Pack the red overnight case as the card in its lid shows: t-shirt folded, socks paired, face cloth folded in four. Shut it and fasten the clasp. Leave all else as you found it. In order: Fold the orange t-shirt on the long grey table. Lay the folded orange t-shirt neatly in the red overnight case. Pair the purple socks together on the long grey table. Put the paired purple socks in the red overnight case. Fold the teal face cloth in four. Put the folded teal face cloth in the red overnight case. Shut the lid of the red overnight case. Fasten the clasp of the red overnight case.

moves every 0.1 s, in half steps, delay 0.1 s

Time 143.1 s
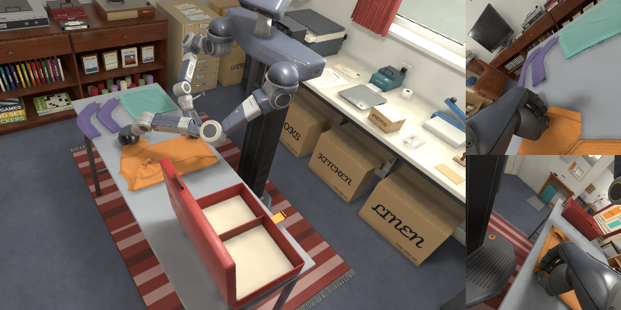C543 R486775576504600494558493419003t516542620i521558623m504561623r488561621l472563609e470701671 L413775548497600502582504443002t516457620i521442623m504438623r487439622l472437610e507712504

R504504496t500504499i500497500m500498500r500497500l500497500 L506502496m500502500r500502500
Ri500497500m500498500 L506502494t500496499i499504499m500502500r500502500l500502500
R504504496i500497500r500498500l500498500 L506504494i499505499m500503500r500503500l500502500
R504504496t501505498i500497499m500498500r500498500l500498500 L506504496t500495499l500502500
R504504496t501506498i500496499 Lm500502500l500502500
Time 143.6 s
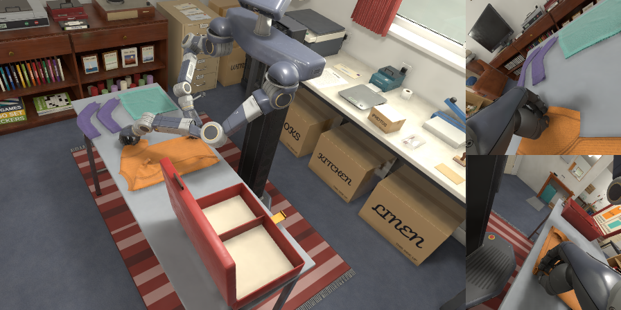C543 R487775576505600494558493419000t516542621i521556623m504558623r488557621l472559609e470702670 L414775547497600502582504443000t516456621i520442624m504441624r487442622l472440610e508713503

Rm500498500 L504504498t501494498i500506498m500502500r500501500
Rr500499500l500499500 Lt501494498i500507498m500502500r500502500l500502500
Rt501507498m500498500r500499500 Lm500502500
Ri499496499l500499500 Lt501493498l500502500
Ri499495499r500499500 Li500508498m500502500r500501500
Rm500498500r500499500l500499500 Lr500501500
Rt501508498 Lt500492497r500502500l500501500
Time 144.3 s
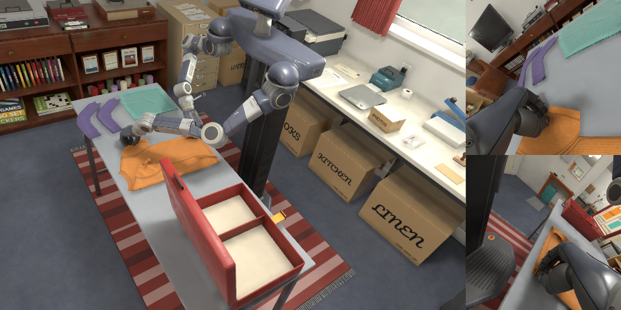C543 R487775575505600494558492419000t516542622i520556624m504557624r488555621l472557610e469702670 L415775547497600502582504443000t516456622i521442625m504445624r487446622l472444610e508713503

Rt501508497i500494498m500497499r500499500l500499500 Li499509497m500502499l500502500
Rt501509497r500498500l500498500 Lr500502500
R502502500m500497499 L504500498
R502500500502500502500 L504494498
R502498498 L502488498
R504494498502500502500 L502484498
R504492498504500502500 L504482498502500502500
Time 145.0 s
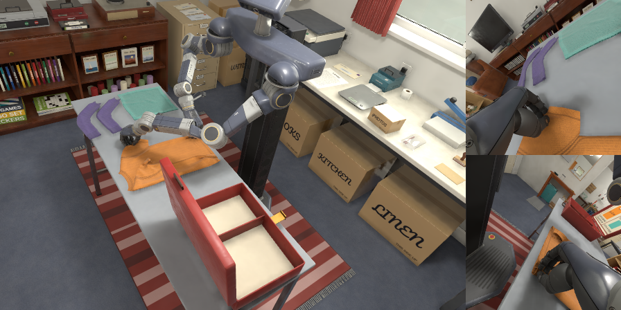C543 R487775575504600495558494419000t516543622i521556624m504555624r488553621l472555609e469702670 L415773547497600502582504443000t516456622i520442625m504445624r487448622l472446610e509713502

R504492498t501509497i500493498 L504480496
R504494496502500502500 L504480494
R504494496504500504500m500498500r500499500 L504478494502500502500
R506492496t501509496i499492497m500497499l501499500 L509476491
R506490494504502502500t501510496 L511476487502500504500
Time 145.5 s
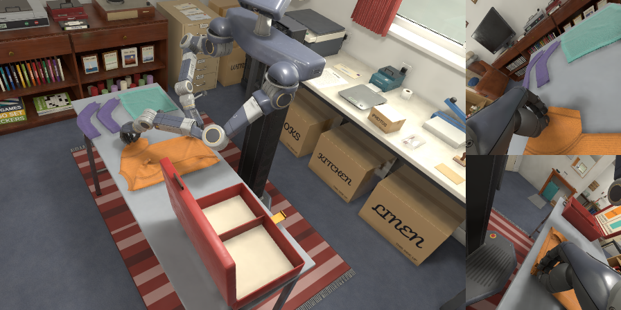C543 R488772575501600498558498419000t516543622i522556625m504555624r488552621l472555609e467702669 L416767546495600503582506443000t516456622i520442625m504445624r487448622l472446610e510713498

R507490492504500504500r500499500 L513474483502500504500
R507492492504500504500 L516472477502500502500e514496469
R509492491506500502500 L518472473504500504500e518498467
R511492489506500502500 L520472473504500504500
R511494489506500504500 L522474470504500504500
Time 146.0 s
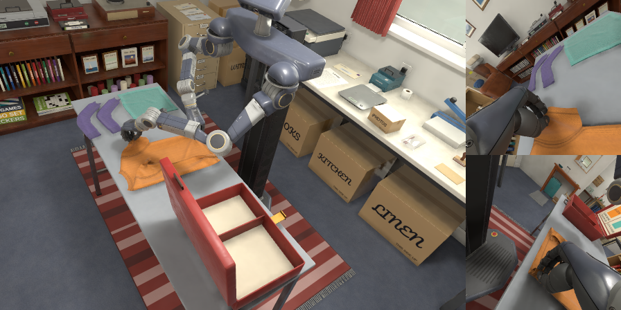C543 R489769573499600502558503418000t516543622i521556625m504554624r488551621l473554609e465704666 L419759540491599506582510443000t516456622i520442625m504445624r487448622l472446610e516714490

R511494489508500507500 L525474466506500506500
R511494489508500507500 L529476462506500506500
R511494487508500505500 L531478460506500506500
R513496487508500505500 L529482458506500506500
R511498487508500505500 L531490458506500506500
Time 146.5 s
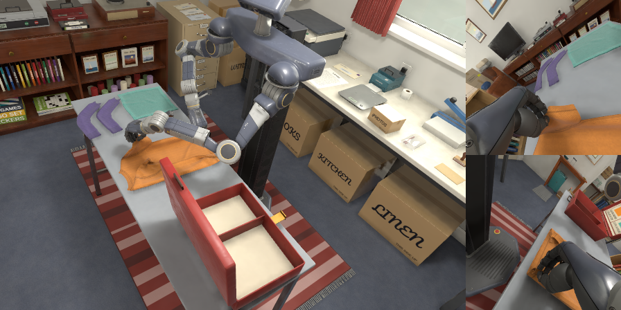C543 R491767570494599509558511419000t516543622i521556625m504554624r488551621l473554609e462710659 L426752530485598510581518444000t516456622i520442625m504445624r487448622l472446610e527718483

R511502487506500506500 L531498458503500508500e544514479
R513504487506500506500 L531504458503500508500
R513504487508500505500 L531510458506500506500
R511506487508500505500 L531514460506500506500
R511508489508500505500 L529518462506502506500
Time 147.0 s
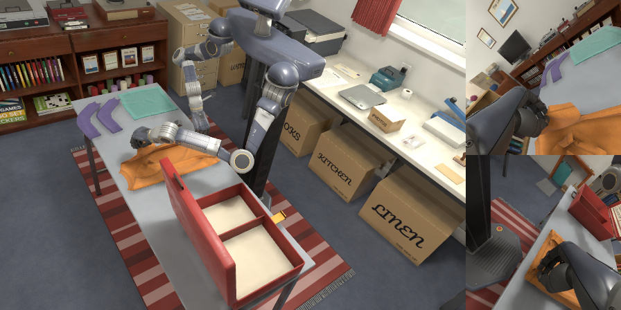C543 R494767566489598516557519420000t516543622i521556625m504554624r488551621l473554609e460716650 L434753519478597514580526445000t516455622i520442625m504445624r487448622l472446610e540724481

R511508491506500506500 L526518468506502506500
R509508491506500504500 L522520472504500506500
R509508491506500504500 L520520475504500504500
R507508492506500504500 L518520479504500504500
R506510494506500504500 L515522481504500504500
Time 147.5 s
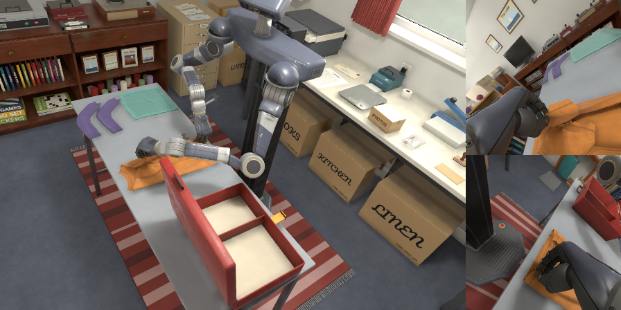C543 R496769563485596521556526421000t516543622i521556625m504554624r488551621l473554609e459721642 L440757511473594519577533446000t516455622i520442625m504445624r487448622l472446610e549729483

R506510494506500504500 L513522483504500504500
R506508494504500502500 L511522487504500504500
R504508496504500502500 L509520489502500504500i500510497
R504508496 L509520491502500504500e510502501
R506508496502500502500 L509518491502500504500t501491497
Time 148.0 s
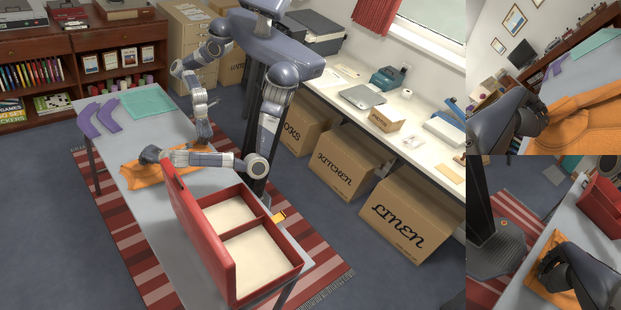C543 R496771562482595526555531422000t516543622i521556625m504554624r488551621l473554609e459724638 L442763507469593522576538447000t516455622i521442625m504445624r487448622l472446610e553732486

R504508498502500502500 L507516492
R504508498504500502500 L506516494502500502500m500502500
L504514496502500502500r500501500l500501500
R502504500 L504510498t500490496
L502504500i500511496
